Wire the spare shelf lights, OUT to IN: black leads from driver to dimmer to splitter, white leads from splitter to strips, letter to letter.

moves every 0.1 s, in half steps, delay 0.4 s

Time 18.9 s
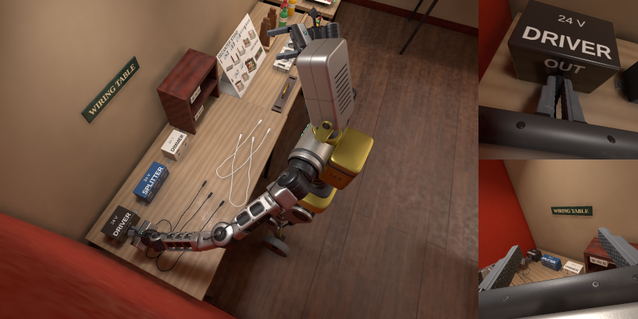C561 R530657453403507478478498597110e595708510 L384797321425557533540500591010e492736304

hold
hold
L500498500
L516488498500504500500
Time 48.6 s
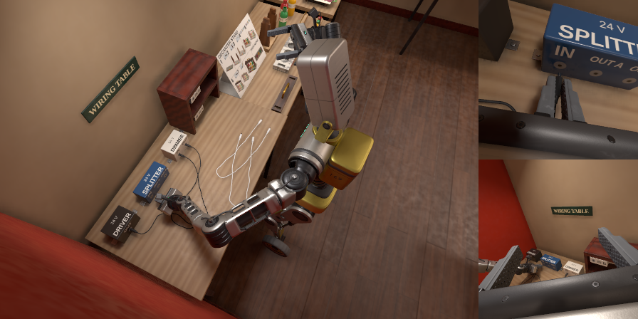C561 R530657453403507478478498597110e595708510 L407797358427560532540500592010e486715303

L486496507499500502500
L482492508500498504500
L476490512
L470486516502500505500
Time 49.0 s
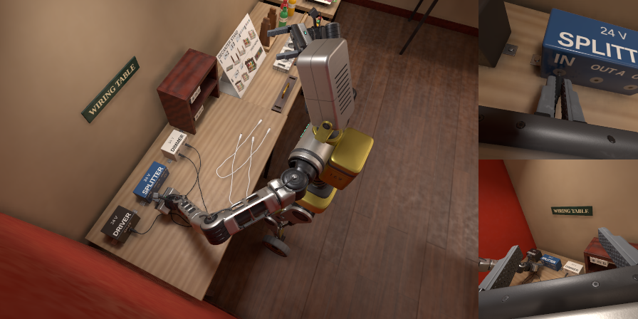C561 R530657453403507478478498597110e595708510 L404797359428561533541500591010e485716305

L467482519503500508500
L467482519
L477482514503500508500
L489490506502500505500
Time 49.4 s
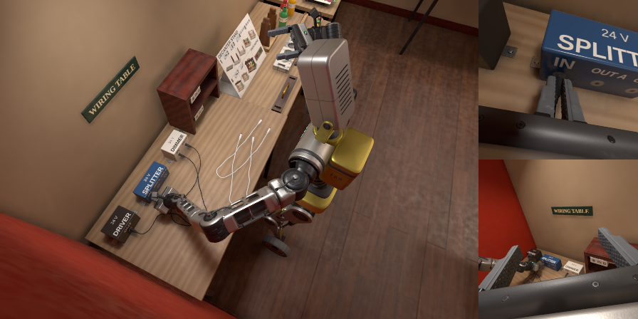C561 R530657452403507478478498597110e595708510 L403797359428562532541500591010e484716307

L502496501501500503500
L504498500502500501500
L504498500
L504498500
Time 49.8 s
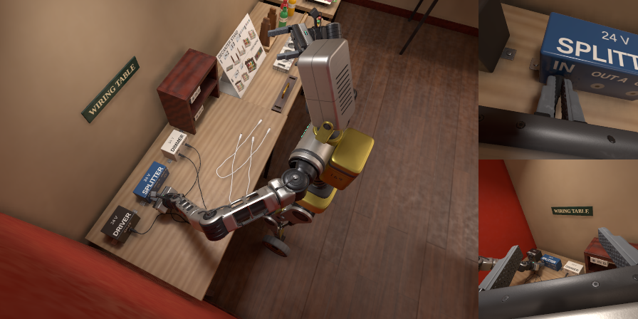C561 R530657452403507478478498597110e595708510 L402797360428561532541500591010e483716308

L504498500500500500500
hold
hold
L500498500
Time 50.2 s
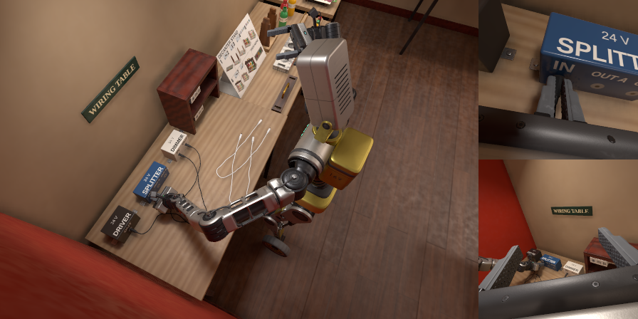C561 R529657453403507478478498598110e595708510 L402797360428561532541500591010e483716307

hold
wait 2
L503498499500500500511
hold
hold
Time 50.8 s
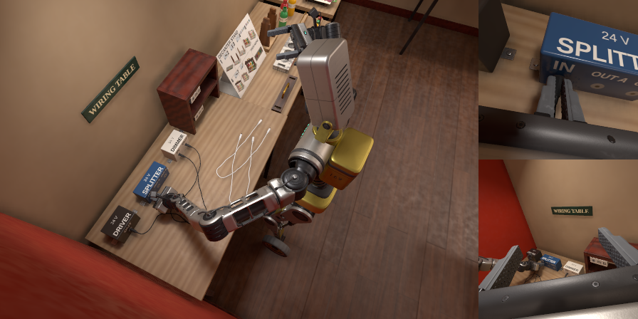C561 R530657453403507478478498597110e595708510 L402797360428561532541500591010e483716308

L517490500500502500500
L542476502500506500523
L569466515502514501500
L590466534502522501500e532488448
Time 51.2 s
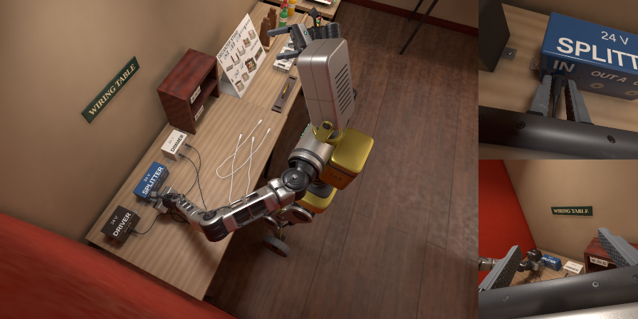C561 R530657453403507478478498597110e595708510 L402797360428561532541500591021e483715307

L598472550499528502500e528492457
L600476562499530502500e523500468
L600482568500530500500
L599486570500530500500
